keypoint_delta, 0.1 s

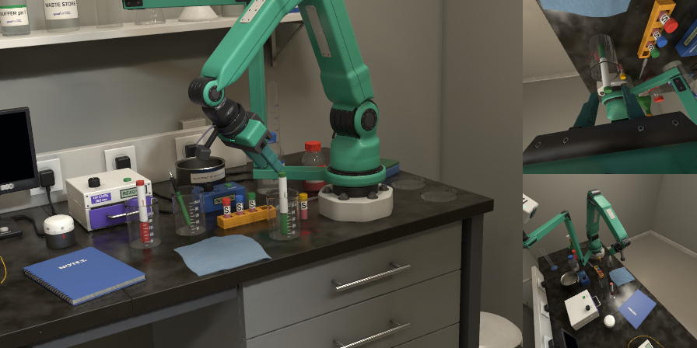R -5 381 1420, 50 77 40, -63 0 77, 42. Camera 1445, -1 27 96, 100 5 0

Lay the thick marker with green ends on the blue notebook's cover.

R509510502500500502499500501
